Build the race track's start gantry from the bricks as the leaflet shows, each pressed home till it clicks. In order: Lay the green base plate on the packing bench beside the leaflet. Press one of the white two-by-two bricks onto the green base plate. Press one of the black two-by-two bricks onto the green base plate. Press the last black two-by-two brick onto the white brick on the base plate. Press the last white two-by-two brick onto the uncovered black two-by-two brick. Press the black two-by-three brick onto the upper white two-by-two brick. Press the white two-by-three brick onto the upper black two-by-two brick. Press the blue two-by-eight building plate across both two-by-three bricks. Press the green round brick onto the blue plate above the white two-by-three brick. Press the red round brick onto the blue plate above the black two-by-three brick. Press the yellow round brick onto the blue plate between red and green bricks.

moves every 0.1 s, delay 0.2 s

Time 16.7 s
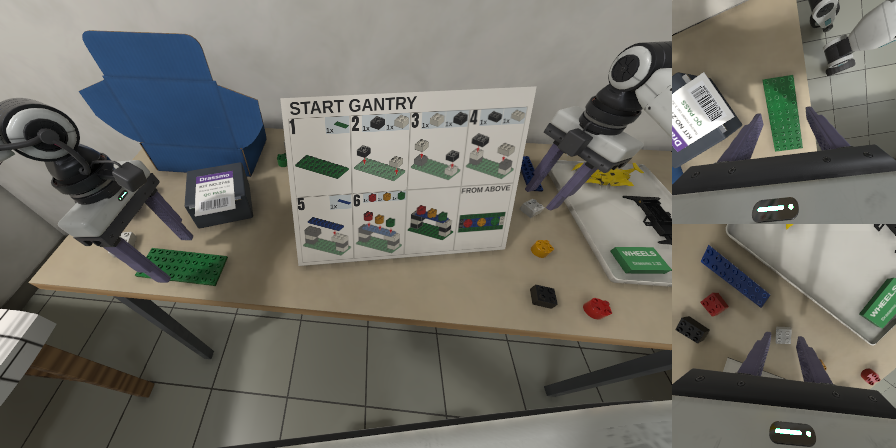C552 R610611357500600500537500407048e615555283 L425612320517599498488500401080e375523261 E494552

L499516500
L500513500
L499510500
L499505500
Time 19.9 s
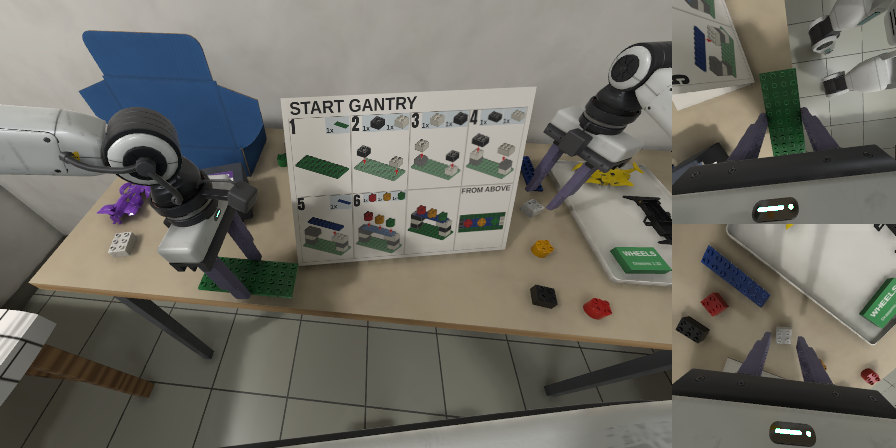C552 R610611357500600500537500407048e614555283 L468610308516599499492500400062e393516280 E494552

L555500500500499499500
L554499501500498499500
L554499502
L554501502501499500500
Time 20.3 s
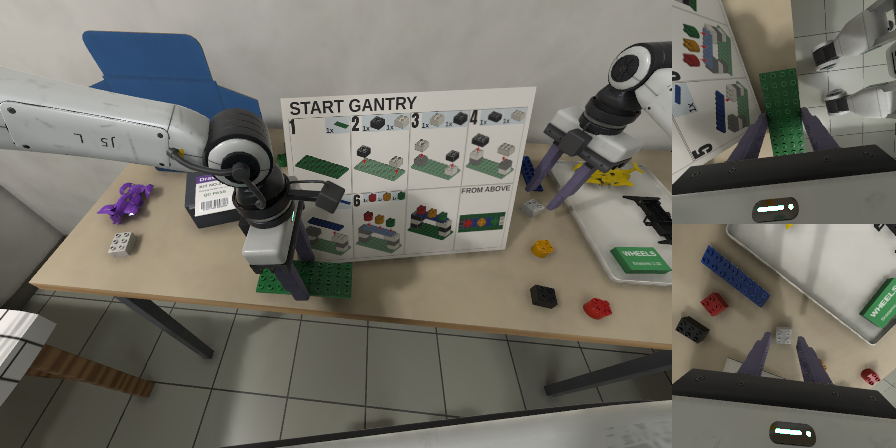C552 R610611357500600500537500407048e614555283 L492610308517599499494499400062e413516291 E494552

L554502501501499500500
L552506501500498499500e547505507
L546511502e542508504
L532517502e532515503
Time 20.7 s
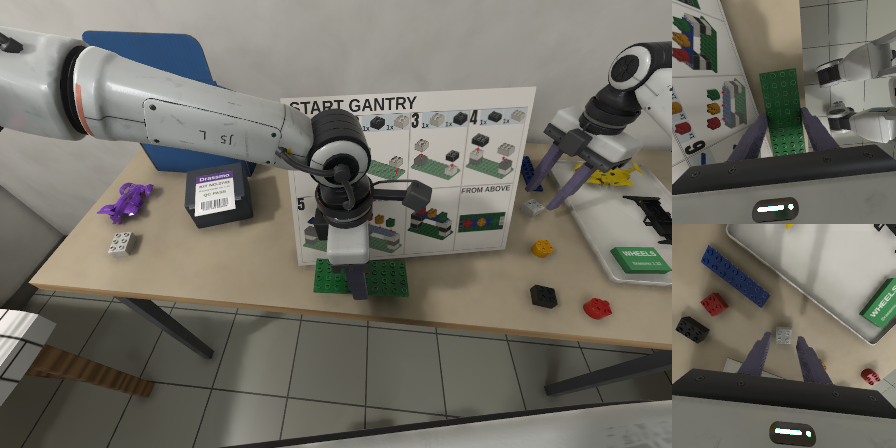C552 R610611357500600500537500407048e614555283 L518612309516599499497499400062e435519296 E494552

L519521501
L507520501
L501514500
L499507500
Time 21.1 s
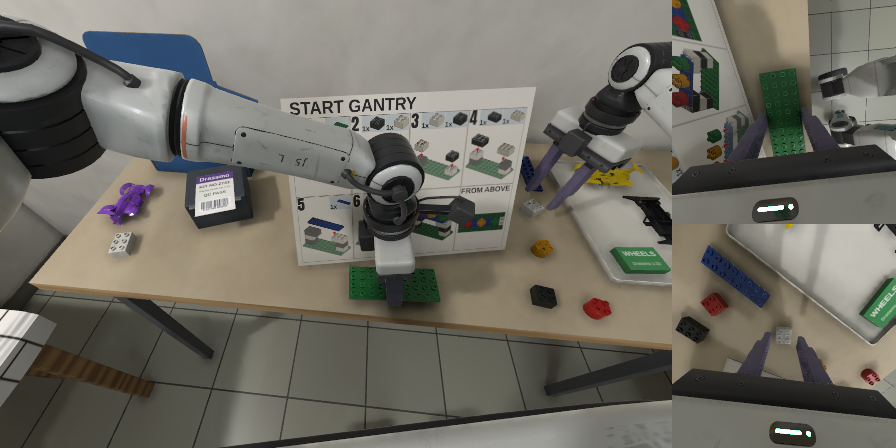C552 R610611357500600500537500407048e615555283 L526620309517599499497499400062e446525297 E494552

L500502500
hold
hold
R500507500500495500500
R499513500500490500500
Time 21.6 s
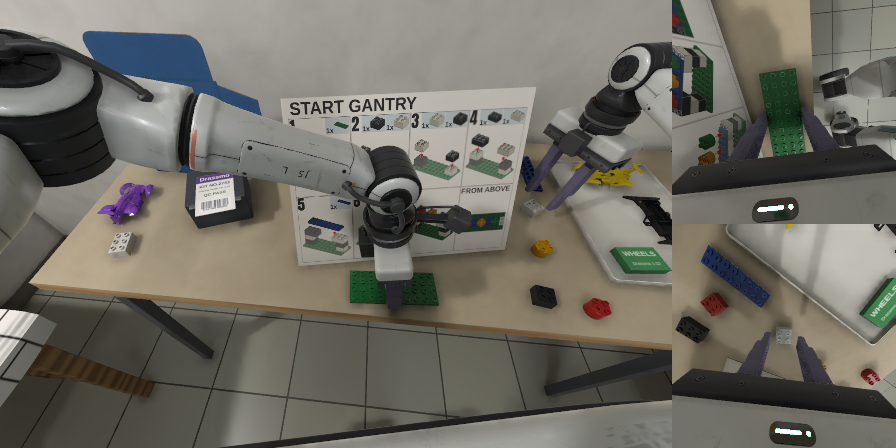C552 R610611357500600500537500407048e615555283 L526621309517599499497500400062e446526297 E494552

R499516500500492500500
R500516500
R500513500
R500509500
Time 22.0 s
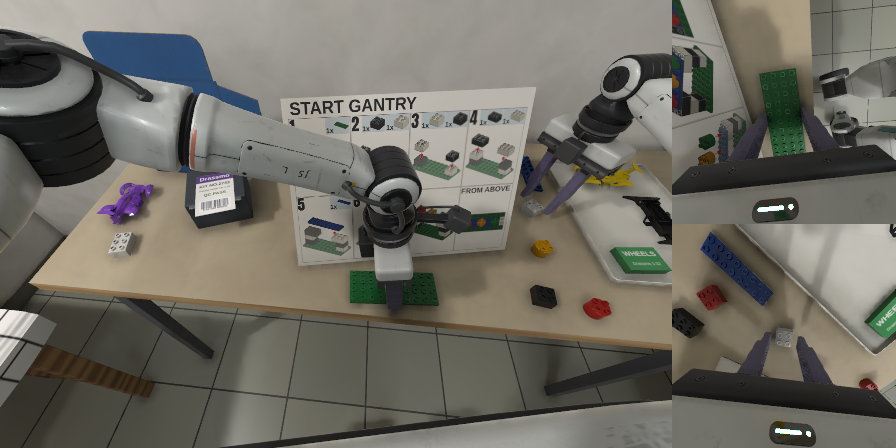C552 R610618357500600500546500411048e614557283 L526621309517599499497500400062e446526297 E494552

R500504500
R500501500
R500500500500500500468
hold
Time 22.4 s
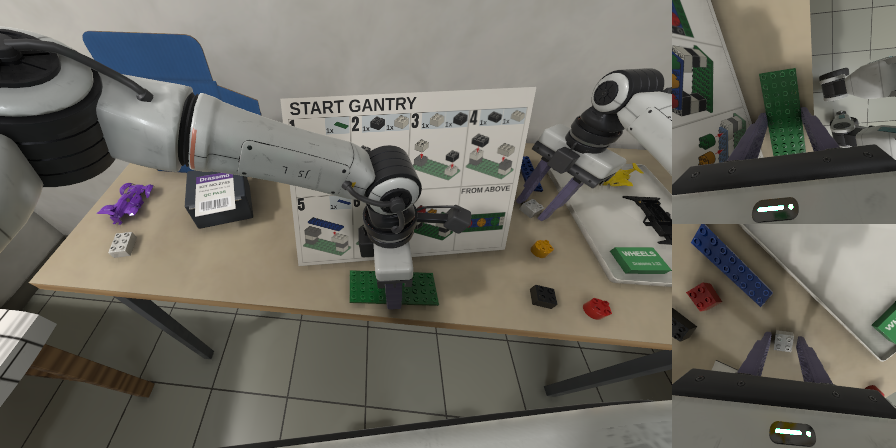C552 R610620357500600500546500411048e614558282 L526621309517599499497500400062e446526297 E494552

hold
hold
hold
hold
hold
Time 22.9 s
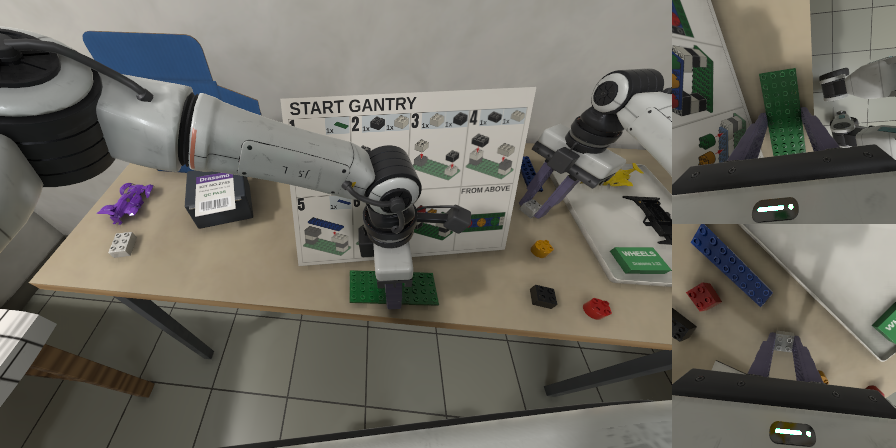C552 R610620357500600500546500411030e614558282 L526621309517599499497500400062e446526297 E494552

hold
L500500500500499500518
hold
hold
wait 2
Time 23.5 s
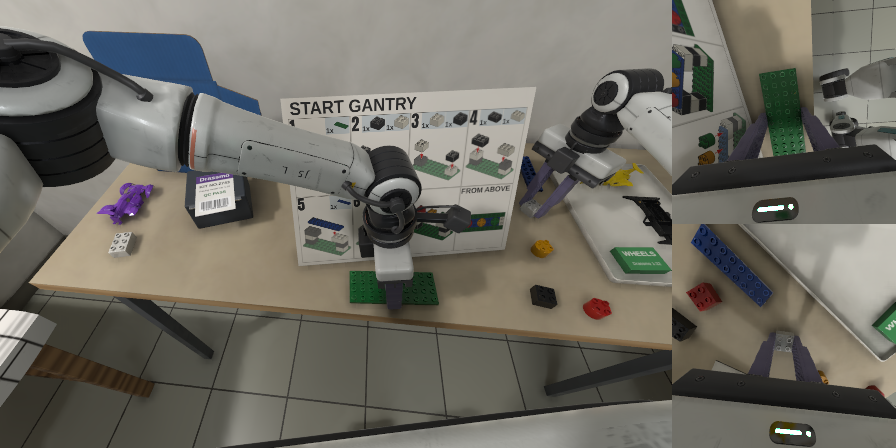C552 R610620357500600500546500411030e614558282 L526621309517599499498500400072e446526297 E494552

hold
R500496500 L500496500
R500488500 L500489500
R497481494 L496482500500499500468
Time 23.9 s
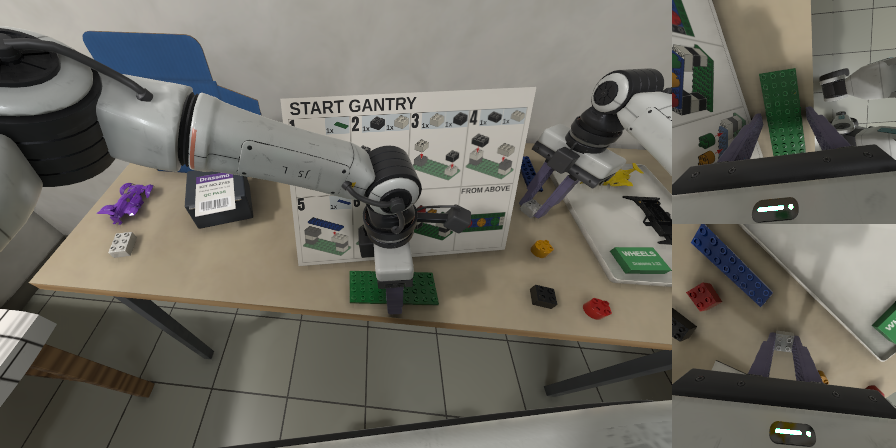C552 R610619357500600500546500411030e614558282 L526620309517599499498500400080e446526297 E494552

R492478482 L490477500500496501500
R487479469 L482476500500492502500
R482484459 L475481499500487503500
R478490452e525491466 L470486499500484504500
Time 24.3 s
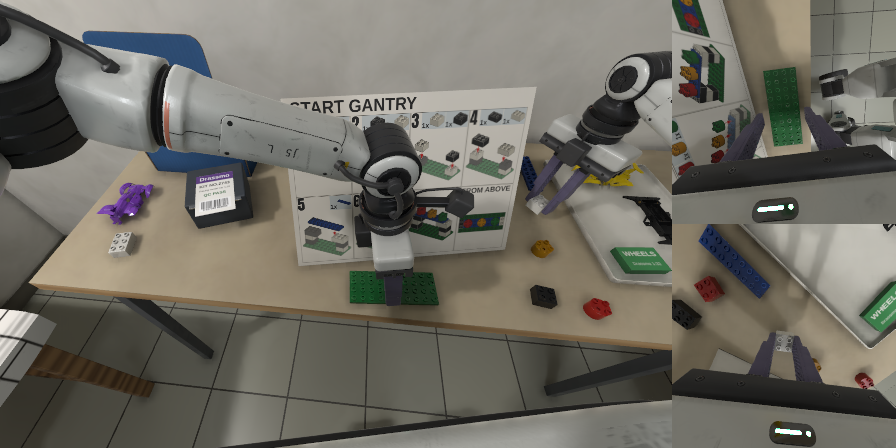C552 R606610348501600501546500411030e619556277 L520610309515599501507500400048e441519296 E494552

R477493450 L467489499499483504500
R477494450 L466490499499483504500
R475495451 L466492499499483504500
R473495452 L467492499498483504500e480484492
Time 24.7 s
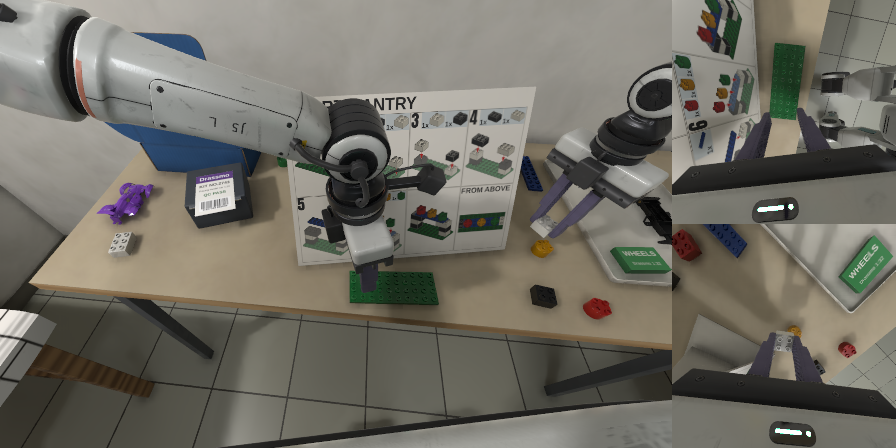C552 R598607329501600501546500411030e630551262 L507606309510599503529500404048e432512294 E494552

R470494455 L466493498498483504500
R466494458 L467493498498483504500
R461494461 L469493499498483504500
R456494469 L475494499498485503500
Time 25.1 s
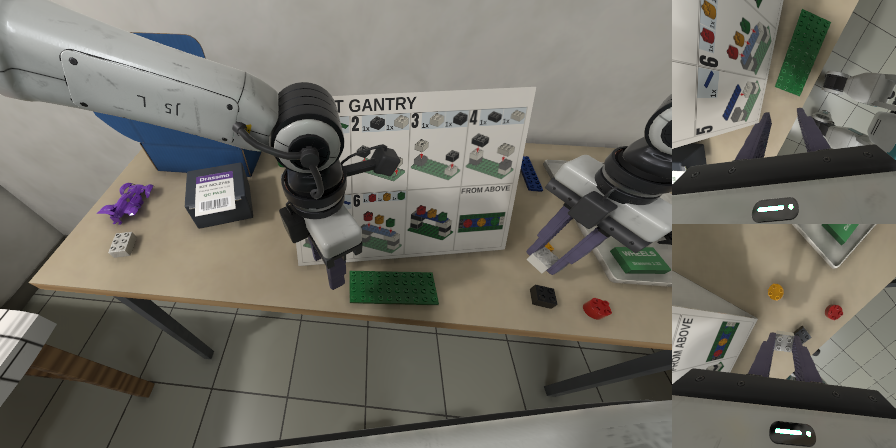C552 R585604310501600501546500411030e634544253 L493602308504600503553500415048e423506290 E494552

R452494481 L482496499498489502500
R450495496e474532545 L489498499498493502500
R451496513e467521553
R457497526e466505551
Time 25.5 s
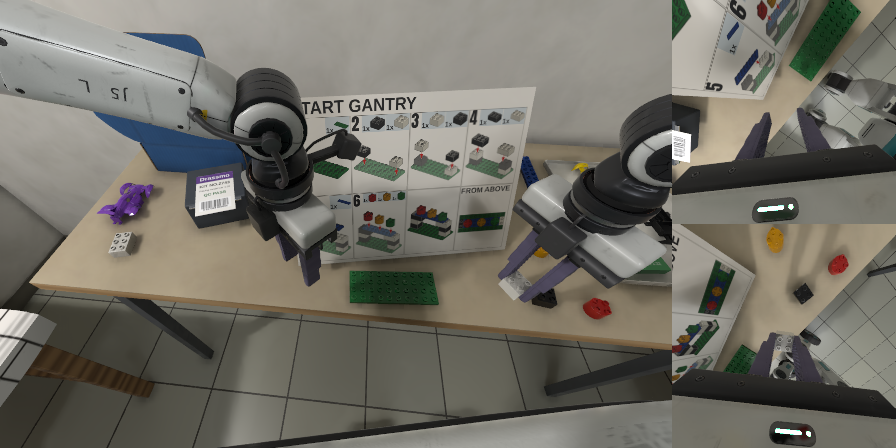C552 R565601301500600500546500411030e627554265 L484600307500600500567500426048e417504288 E494552

R464498533e472492542 L500500501500500500500
R471499533e478486532
R478500529e484484523
R485500523e488486516
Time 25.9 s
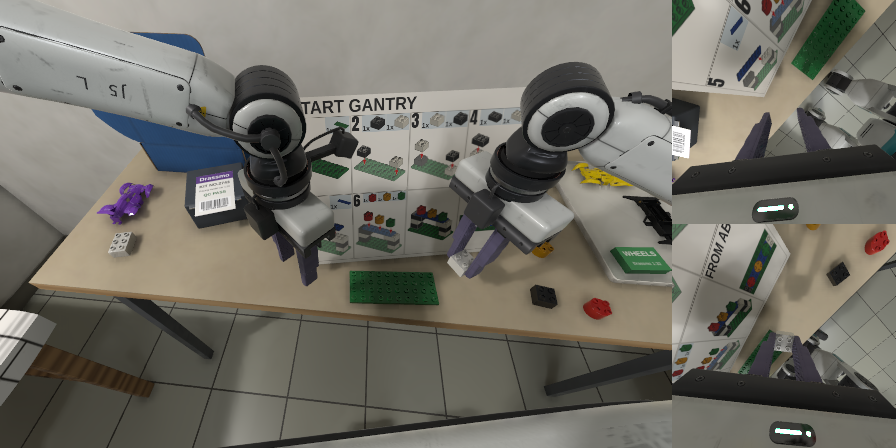C552 R547600315501600499546499411030e614553284 L484600308500600500568500426048e418504288 E494552

R490500516e492490510
R494500509e496495505
R497500504
hold
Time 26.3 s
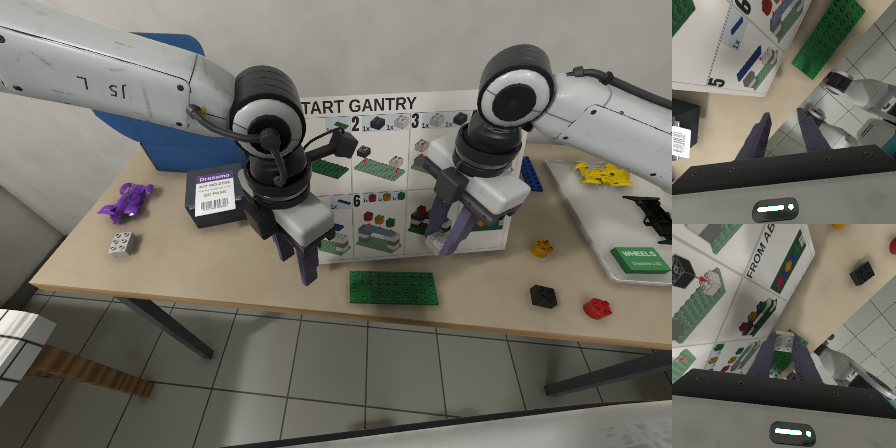C552 R543600321500600499546499411030e610548290 L484600308500600500567500426048e418504288 E494552

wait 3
B499500499
B497500490
B493500474
R501500499 L501500499 B488500457
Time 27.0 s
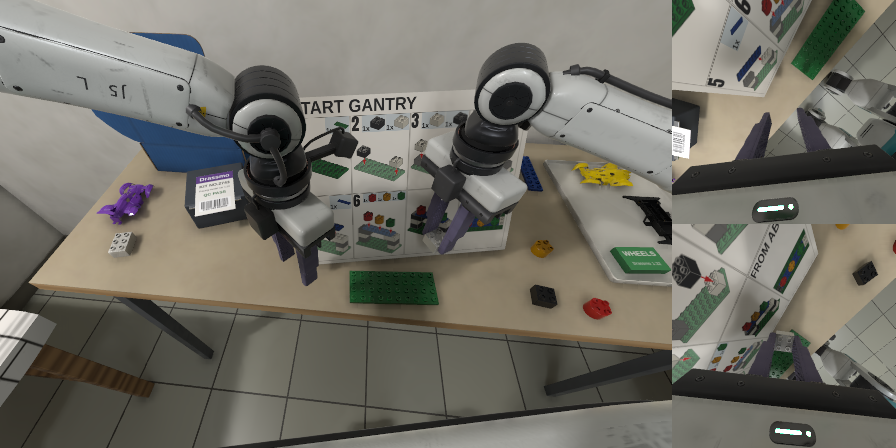C552 R543600321500600500546499411030e610548290 L484600308500600500567500426048e418504288 E494552

R502500499 L502500499 B485501445
B483501438
B483501438
B485501445
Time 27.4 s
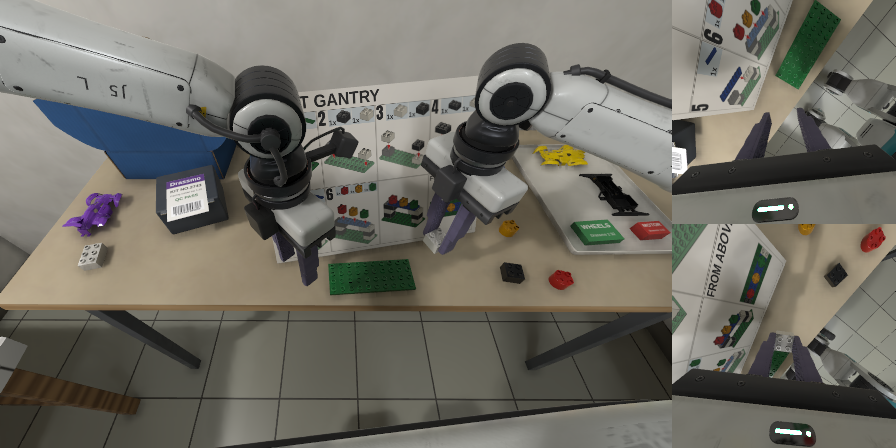C552 R543600321500600500546500411030e610548290 L484600307500600500567500426048e418504288 E494552

B489501457
B493500473
B498500488
R499500501 L499500500 B504500488
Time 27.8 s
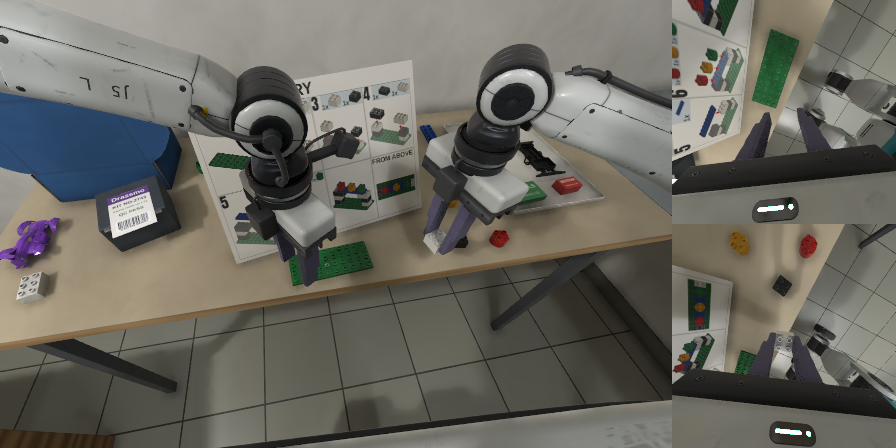C552 R543600321500600500546500411030e611548289 L484600308500600500567500426048e418504289 E494552

B509500475
B514499458
R502500500 L502500501 B518499445
B520499436
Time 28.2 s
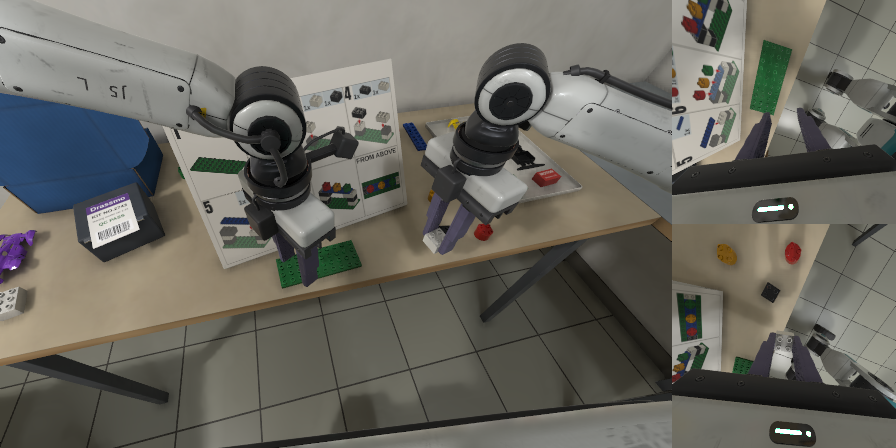C552 R543600321500600500546500411030e611548289 L484600307500600500567500426048e419504291 E494552

B521499432
R500500499 B521499433
B520499439
B517499449
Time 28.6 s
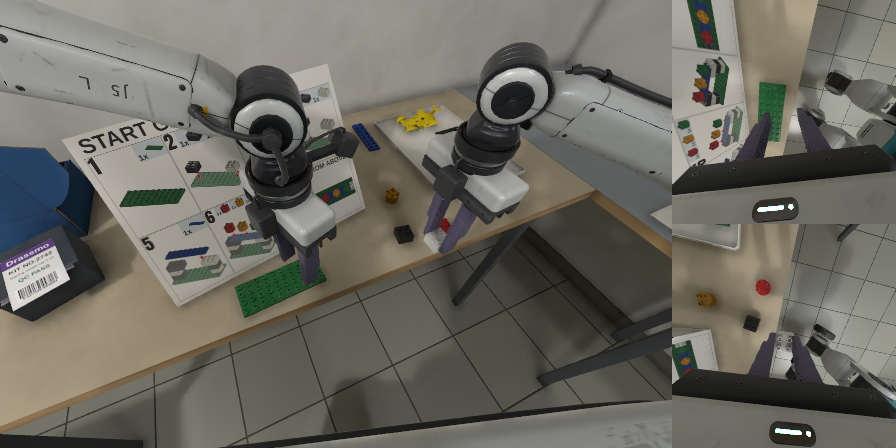C552 R543600321500600500546500411030e610548290 L484600308500600500567500426048e418504288 E494552

R500500500 B512499462
B506499477
R499500500 L499500499
hold
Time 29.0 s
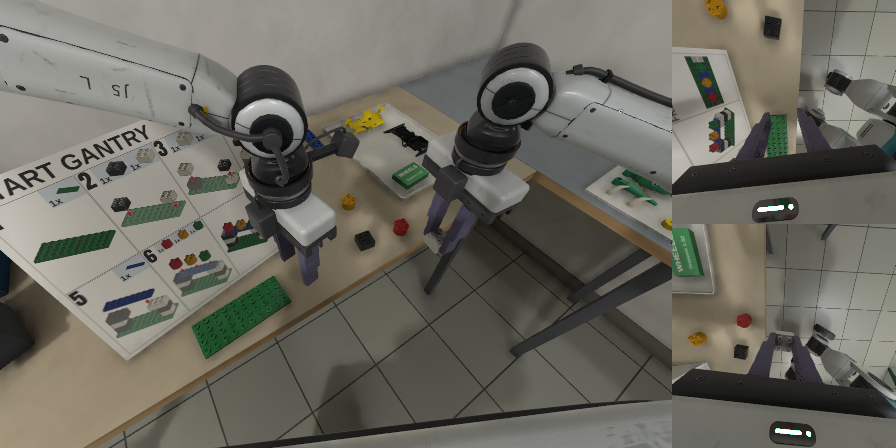C552 R543600321500600499546500411030e610548289 L484600307500600500567500426048e418504288 E494552

hold
hold
R500500500
hold
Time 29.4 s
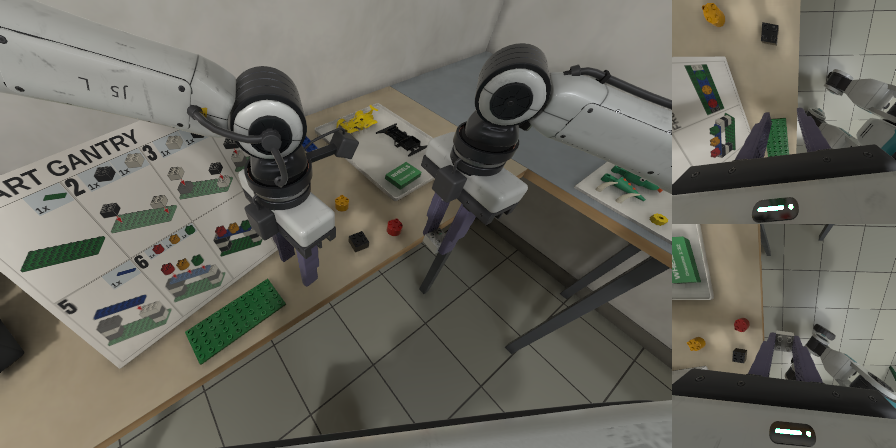C552 R543600321500600500546500411030e610548290 L484600307500600500567500426048e418504288 E494552

hold
R492501498500499500500 L494495501500499500500
R483502496500498500500 L487488503500498500500
R472503494500497500500 L478480506501497499500
R462504492500497500500 L470475507501497499500
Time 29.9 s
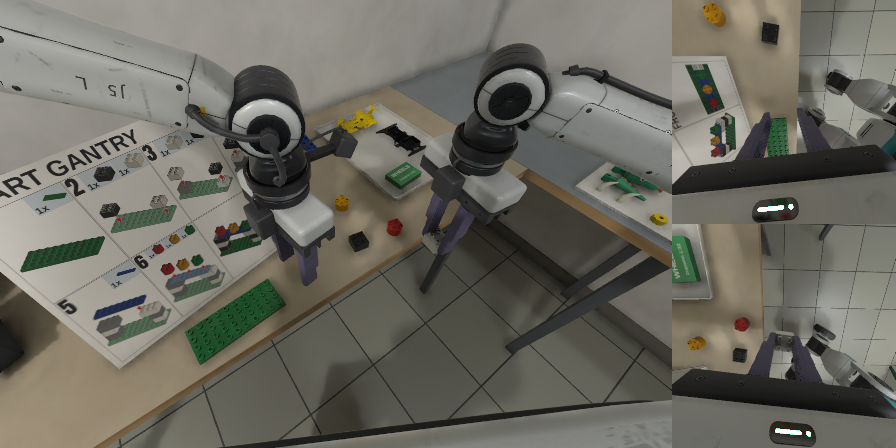C552 R541601320500600500547500412030e607549292 L482599308500600500568500427048e415503287 E494552

R454505490500497500500e467497522 L464470508500496499500
R449506489500496500500e462493523 L460466510500495500500
R447506489500496501500 L458465510501494500500
R447506489500497501500 L458465510501494500500
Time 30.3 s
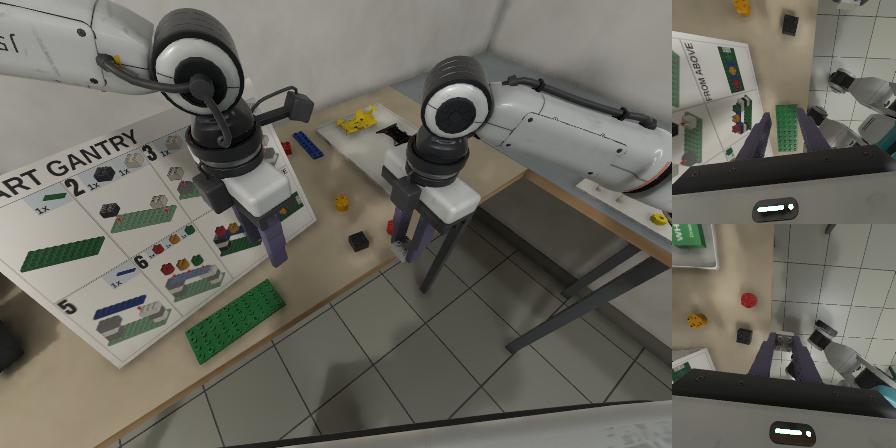C552 R521603316501600499552499415030e593549301 L467585312502600501573500432048e401499277 E494552

R447506488501497501500 L458466511501494500500
R447506488501496501500 L458467511501494500500e479495476
R447506489500496501500 L457467510500495499500e482496477
R448506489500497501500 L457467511501495499500
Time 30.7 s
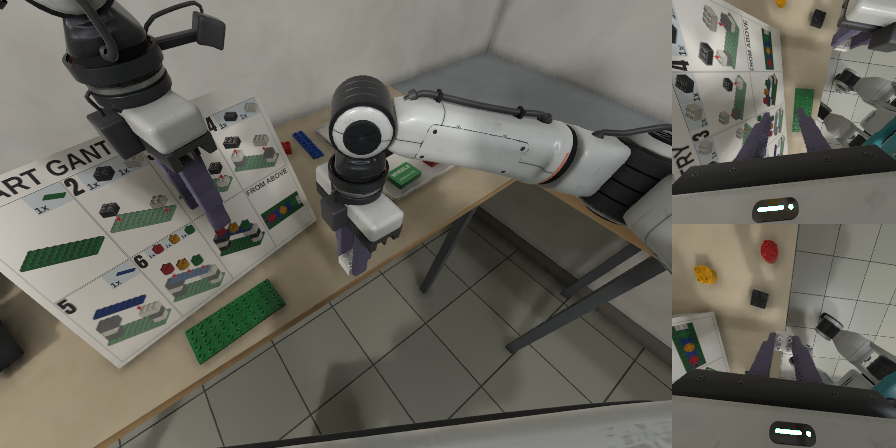C552 R497606311500600500557500418030e571551307 L448570316503600503579500439048e389497266 E494552

R450507489501497500500 L457468511501494500500
R455509490501496500500 L457469511501494500500
R465512492500497501500 L459473511501494500500
R475515495e481502496 L459480511501495500500
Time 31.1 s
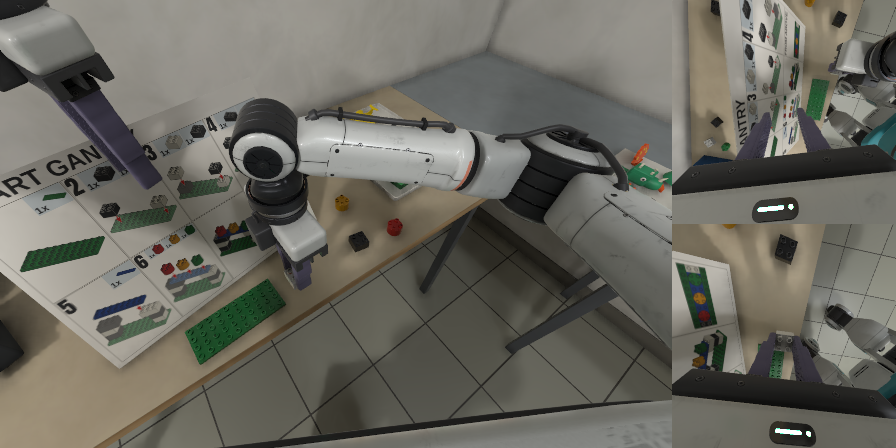C552 R478608306501600500560499420030e549552307 L431557321504600505583499445048e383497257 E494552

R487515497e491503497 L455489512501495501500
R496512499 L451497513502494500500
R500507500 L451505513502494500500
L454512513501495500500
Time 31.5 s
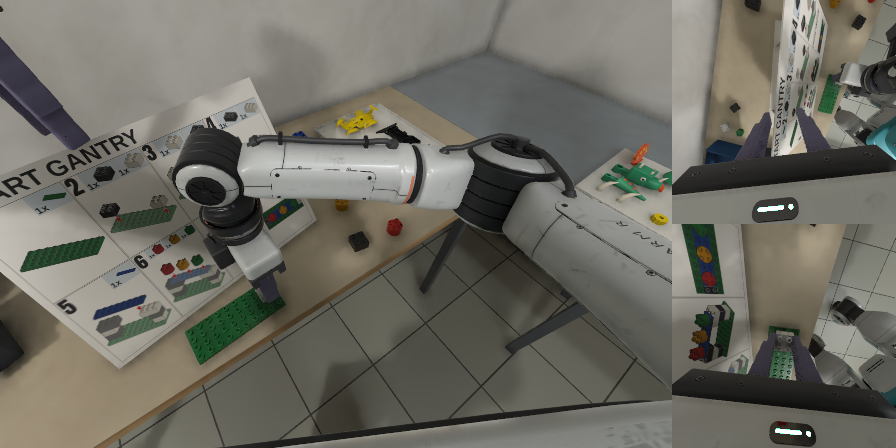C552 R469615304500600500562500421030e543554305 L409550326505600507588499453048e379500254 E494552

L460522513501495500500e494511498
L466532514502495500500e494512499
L470540515502495500500e494515501
L473544516502495500500
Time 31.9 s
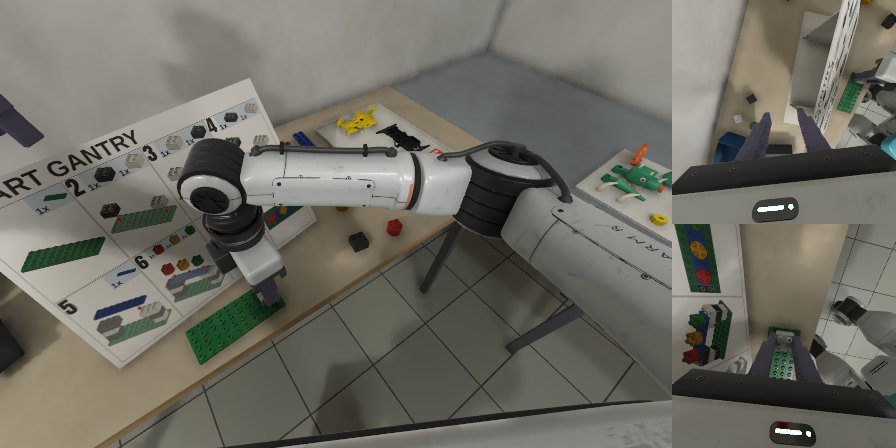C552 R469616304500600500562500421030e544554305 L391559332505599509591499460048e376505253 E494552

L474546516502495500500
L476547516502495500500
L478548516503495500500
L480548516503495500500
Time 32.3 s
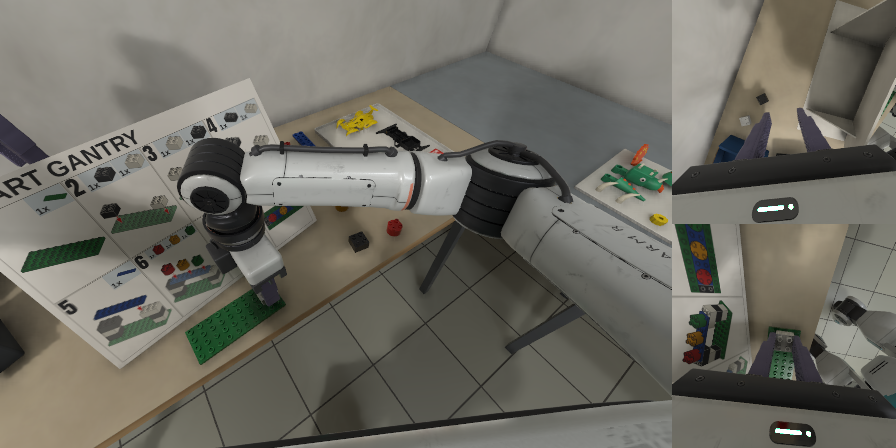C552 R469616304500600500562500421030e544554305 L380579339505599511594499467048e374513256 E494552

L482547515502495500500
L486544514502495500500
L489538512502496500500
L492530510502497500500e505512511
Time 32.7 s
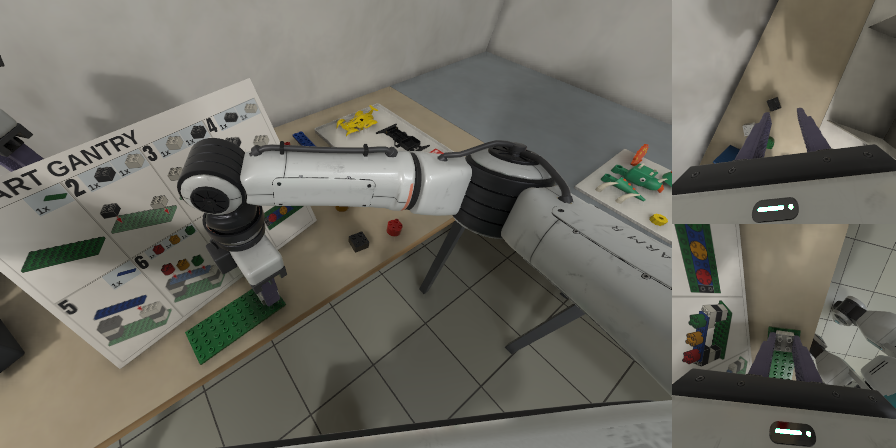C552 R469616304500600500562500421030e544554305 L372598344504599514596500473048e375522261 E494552

L494521508e505508508
L496514505501499500500e503507506
R500500500 L498507502501499500500e501502503
hold
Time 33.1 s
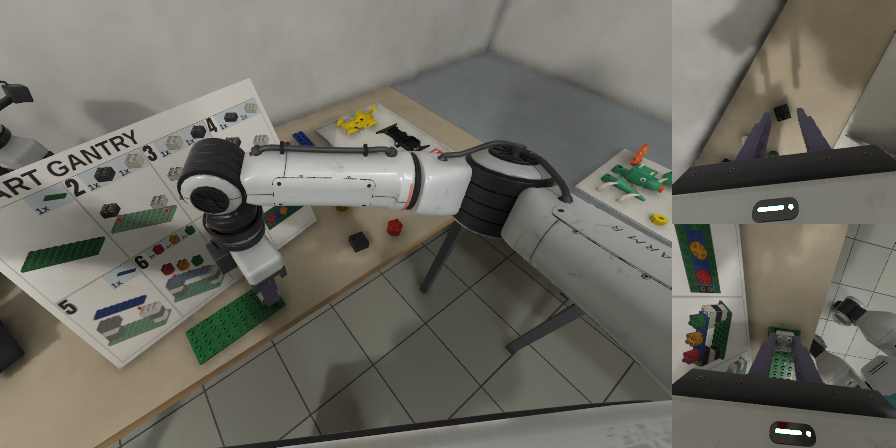C552 R469616304500600500562500421030e544554305 L369610348504599516597500477048e377526265 E494552

hold
L500500500
hold
R501502501
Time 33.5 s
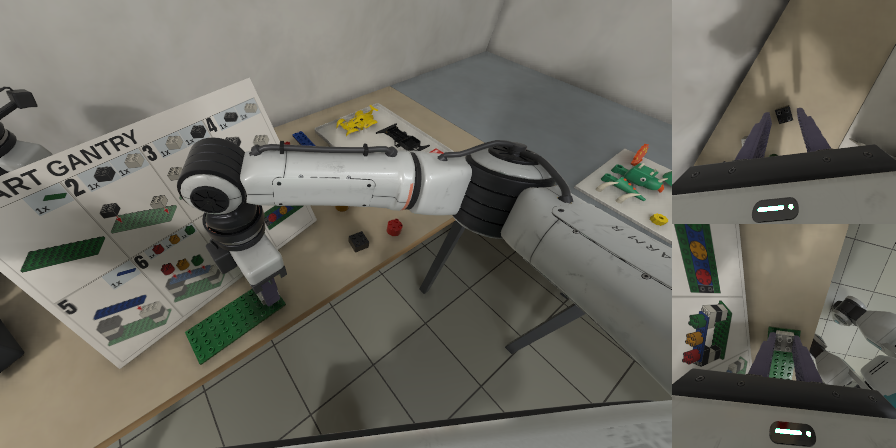C552 R469616304500600500562500421030e544554305 L368611349504599517597500477048e378526265 E494552

R501504501
hold
hold
hold
R502500502
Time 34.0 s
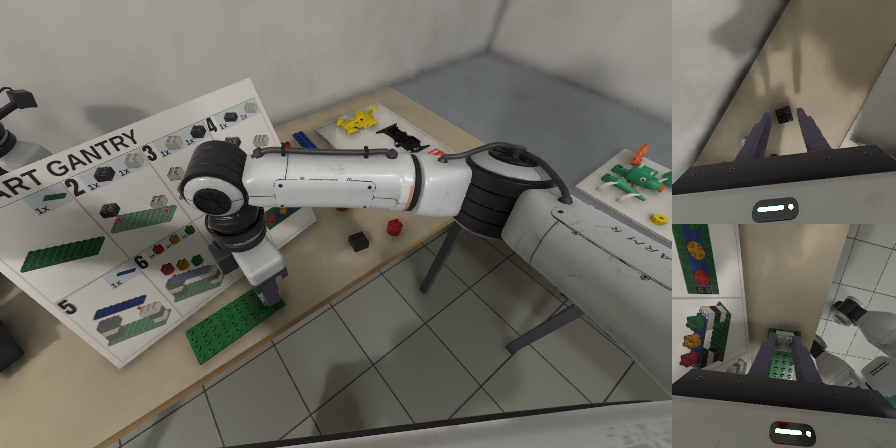C552 R469617305500600500562500421030e544555305 L368611349504599517597500477048e377526265 E494552

R503500503
R500500501
R498500498
R498500498
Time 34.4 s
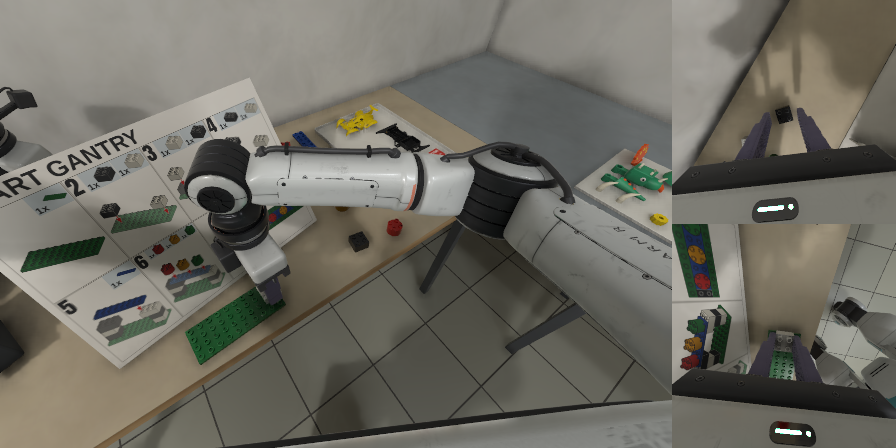C552 R469617305500600500562500421030e544555305 L368611349504599517597500477048e377526265 E494552

hold
hold
R500503500
R500505500
R500506500
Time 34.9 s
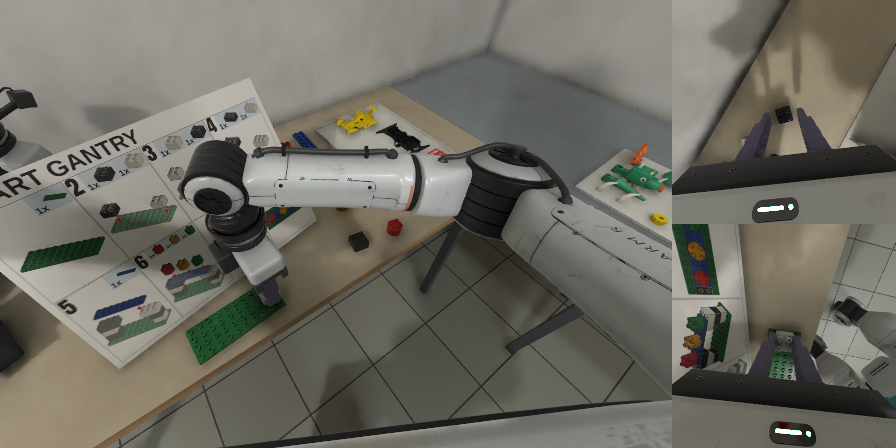C552 R469617305500600500562500421030e544555305 L368611349504599517597500477048e377526265 E494552

R500508500 L500501500500499500500
R500510500 L499507499500494500500
R500511500 L498513498500489500500
L498516498499490500500
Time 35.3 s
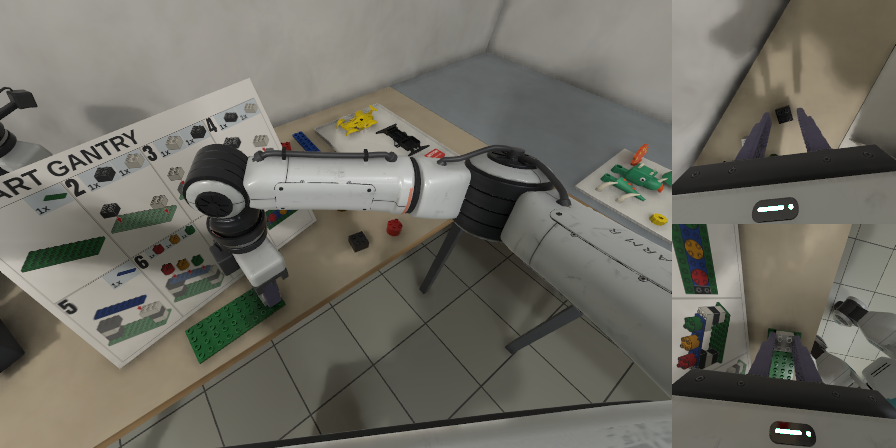C552 R469619305500600500562500421030e544556305 L368612349503599517598500481048e377526265 E494552

L499516500500495500500
R500506500 L500514501500498500500
R501502500 L500510501
R500501500 L500505501
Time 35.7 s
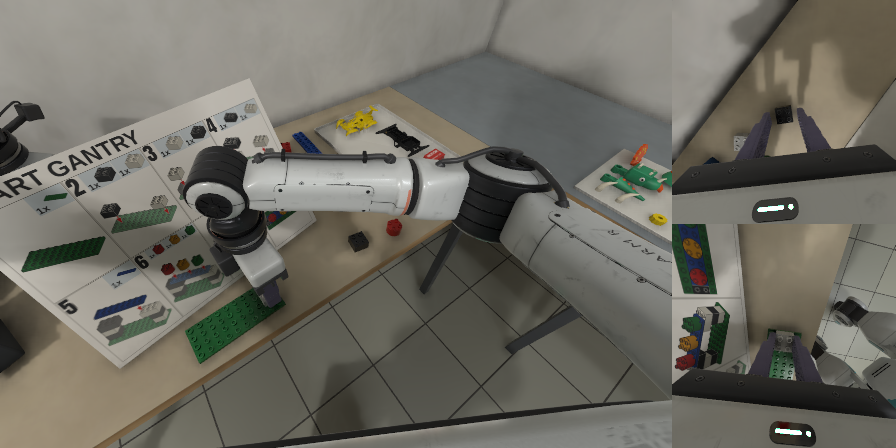C552 R469619305500600500562500421030e544556305 L368618348501599517600500490048e377529266 E494552

hold
hold
L500500500500500500468
hold
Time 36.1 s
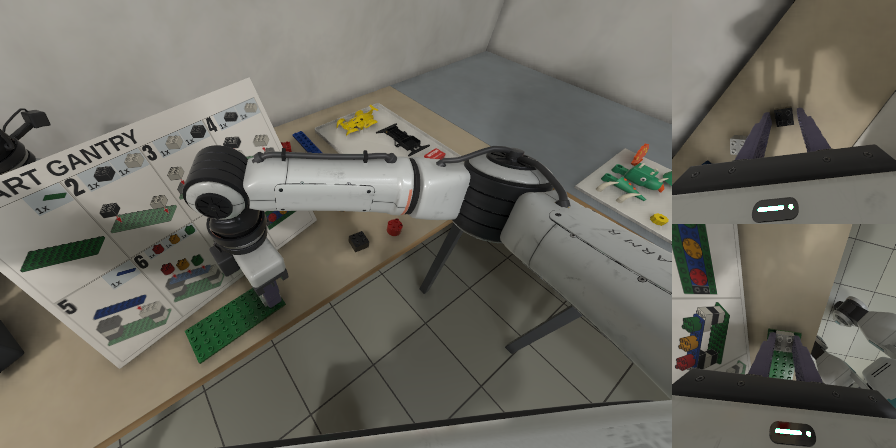C552 R469618305500600500562500421030e544556305 L368619348501599517600500491048e378529266 E494552

hold
hold
hold
hold
hold
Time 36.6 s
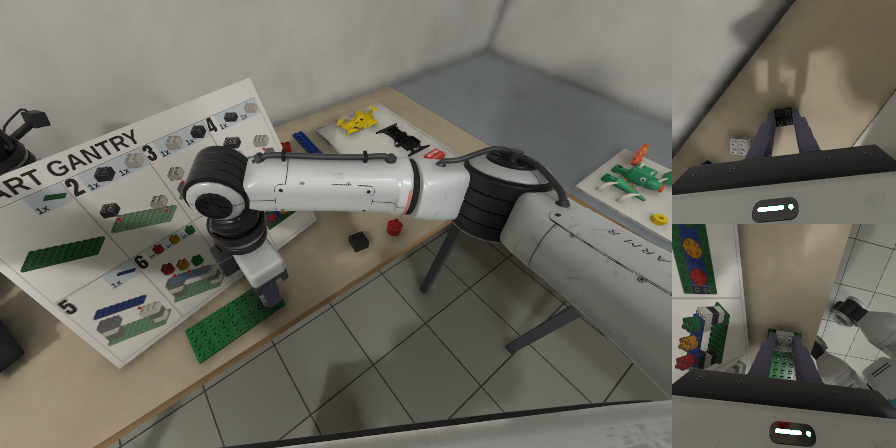C552 R469618305500600500562500421030e544556305 L368619348501599517600500491030e378529266 E494552

hold
R501501500500500500518 L501492500500501500500
L502483499500503500500
L505476497500507500500
L508473494500511500500
L511468492500514500500
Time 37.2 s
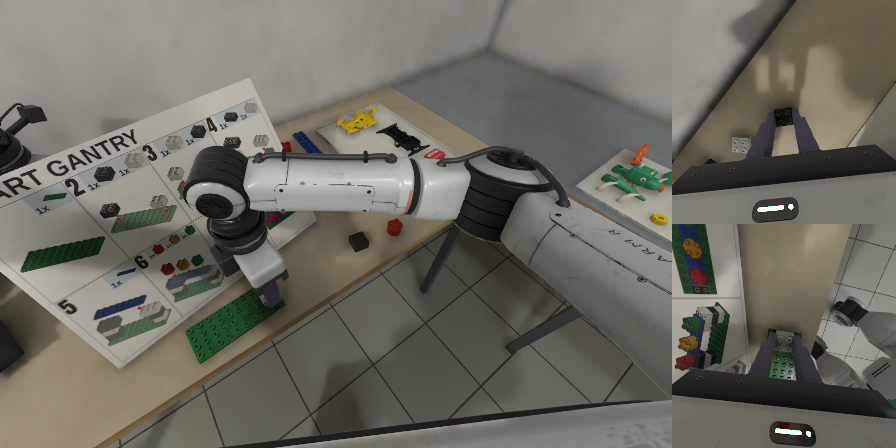C552 R469619305500600500562500421048e544556305 L369613347502599517599500486030e376526264 E494552

R499498500 L513465491499517499500
R499491500 L515464491499518499500
R502485502 L516464490499518500500
R511482508500501500500 L516464490500518500500
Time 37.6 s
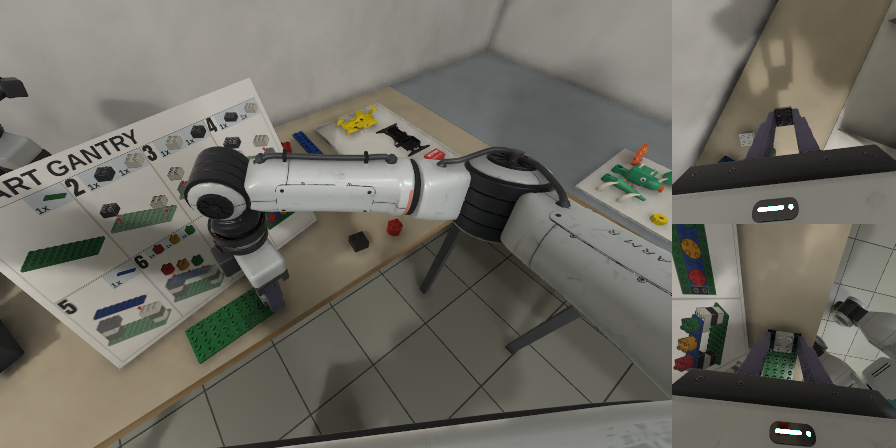C552 R469618305500600500562500421048e544555305 L374600344506599516594500465030e374521259 E494552

R523483515500503500500 L516465490500518500500
R534489523500505500500 L516466490499518500500
R541495529500507500500e540495505 L517466490499518500500e502486497
R545500531500507500500e542496502 L518466490499518500500
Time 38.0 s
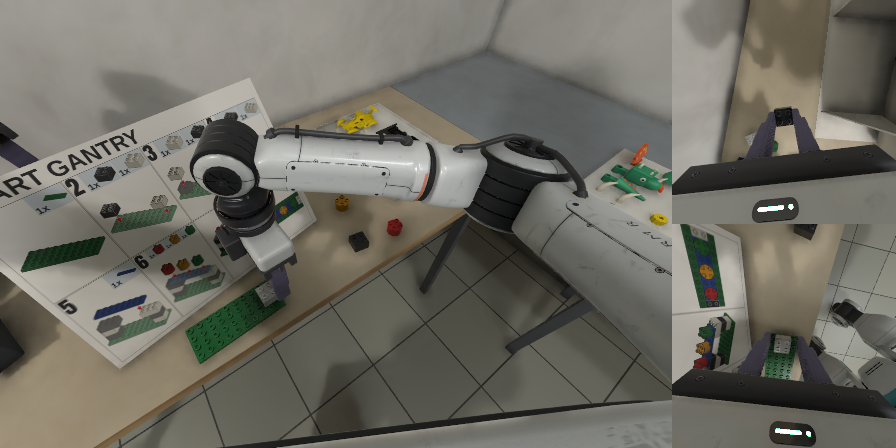C552 R478610311500600500558500419048e553552307 L382583339510599514579501438030e373516255 E494552

R545501530500507500500e540498499 L518466489499518500500
R542502529500507500500e536498497 L517467489500518499500
R539502527500507499500 L517468489500518499500
R534501523500507499500 L517467489499517500500
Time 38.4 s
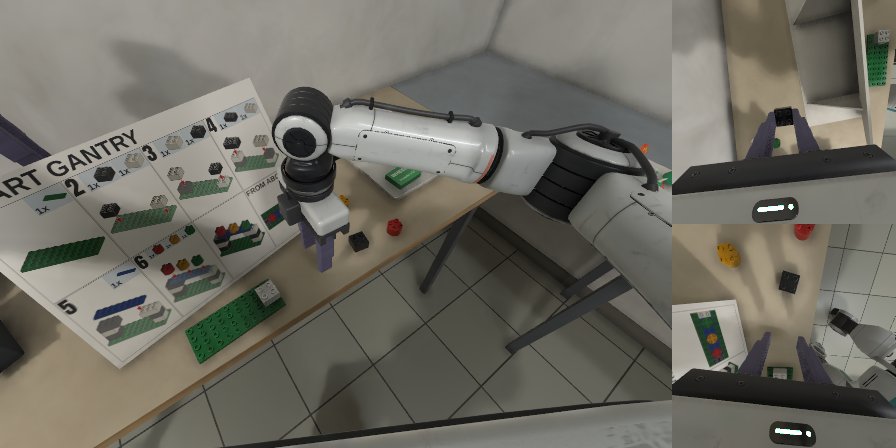C552 R497611324499600500549500413048e570551307 L389568335513599510559500419030e374511253 E494552

R527501518500507500500 L519468489499517500500
R519501513500506500500 L520470487500518500500
R513501509500505499500 L521474485500518500500
R506500504 L523482481499518500500
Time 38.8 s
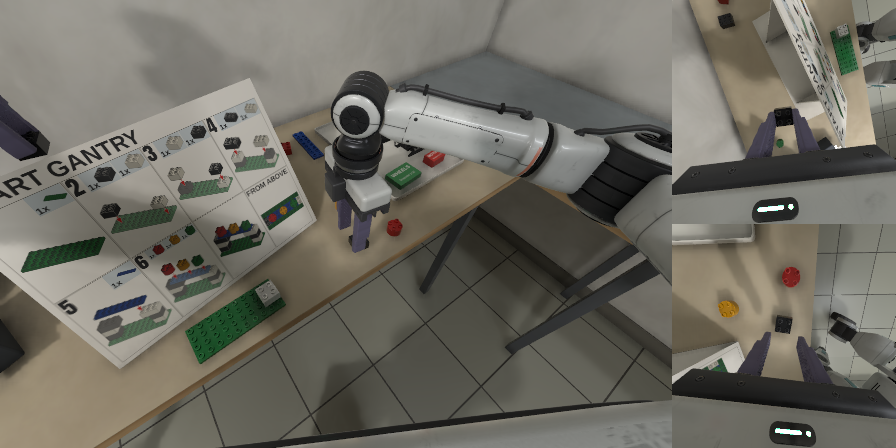C552 R509611333499600500540500408048e579551305 L397554329515599506535500406030e375506253 E494552

L525490479499517500500
L526496478500517499500
R500500500 L525501478500517499500
L523510478499516499500e496502493
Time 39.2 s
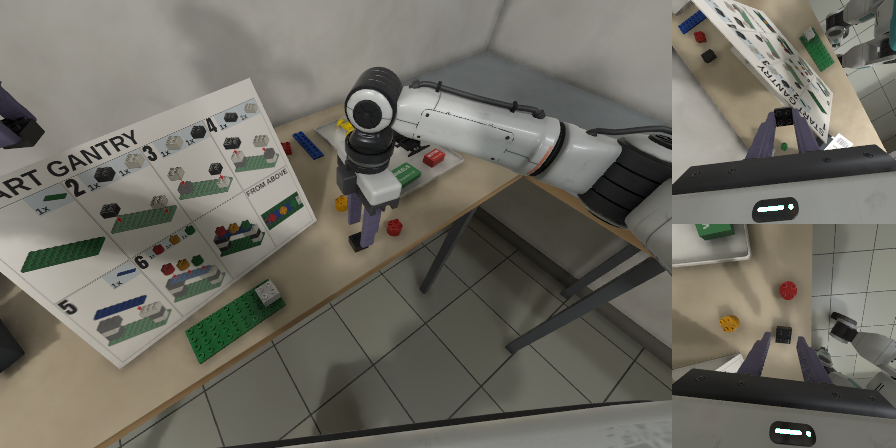C552 R511611334500600500538500407048e580551305 L408548321516599502509500400030e375505251 E494552

L522519479499516499500
L521526480500517500500
L521529479500518500500
L521531479499518499500
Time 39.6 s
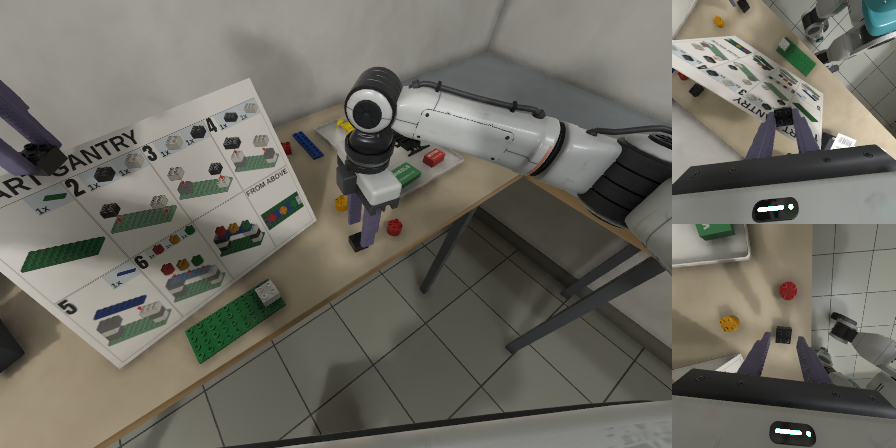C552 R511611334500600500538500407048e580551305 L418556311516599498483500401030e373507249 E494552

L521533479499517499500
L521535479500517500500
L521537478500518500500e498508501
L521541478500518499500e499508503
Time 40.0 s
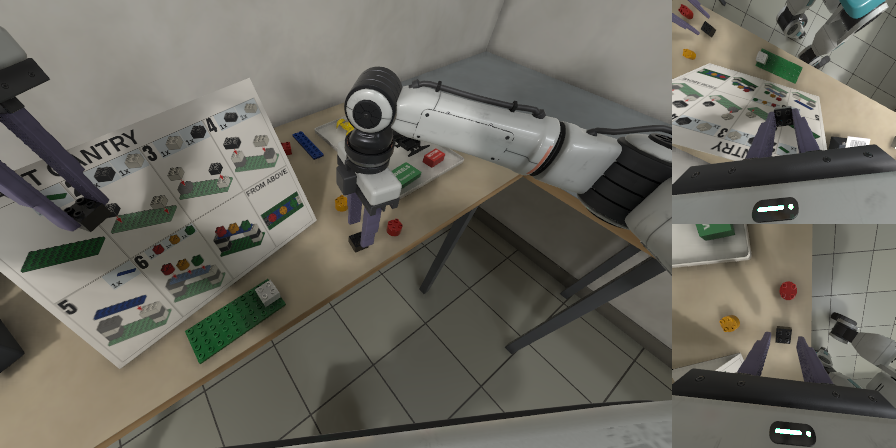C552 R511611334500600500538500407048e580551305 L426568303515599493461500408030e371512248 E494552

L520544479500517499500e500510506
L519546480500516500500
L518547481500515500500
L516546483500513499500
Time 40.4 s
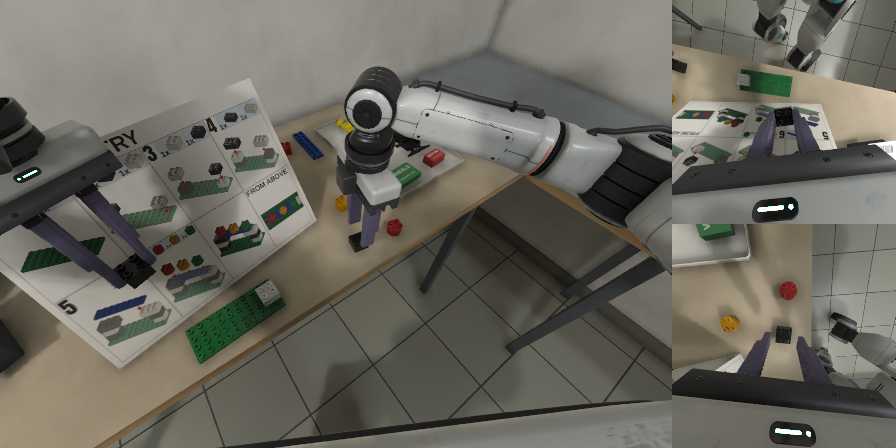C552 R511611334500600500538500407048e580551305 L435587294513599490438500422030e371516251 E494552

L513543485500511499500
L510537488500508500500e505509513
L508530492500506500500e504507511
L504522496e504507508
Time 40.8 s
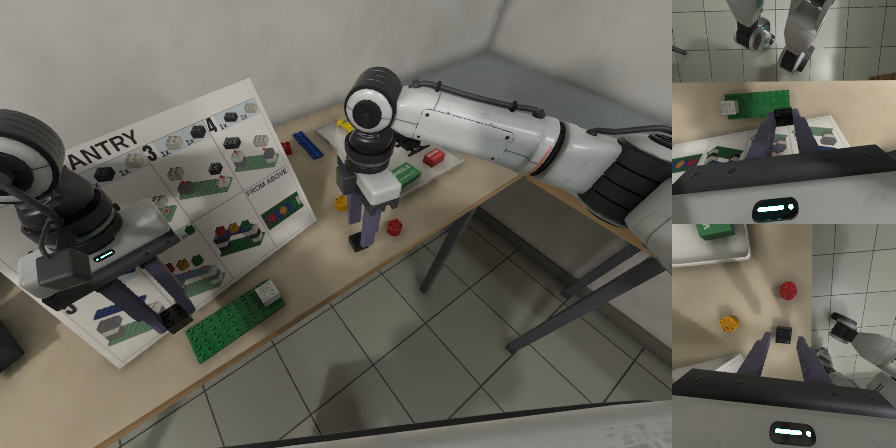C552 R511611334500600500538500407048e580551305 L442606286511599487424500435030e373522258 E494552

L501515498500501500500
L500507499
hold
L500500500
